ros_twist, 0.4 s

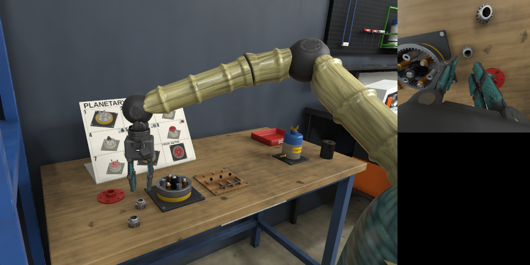R 763 79 68, 0 0 -100, 50 87 0, 35. Base. Camera 66 376 473, 77 -56 -31, -58 -81 3

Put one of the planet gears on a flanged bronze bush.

twist: {linear: {x: -0.012, y: 0.008, z: -0.020}, angular: {x: 0.00, y: 0.00, z: -0.01}}
gripper: {position: 0.035}
cmd_vel: {linear: {x: 0.000, y: 0.000}, angular: {z: 0.000}}
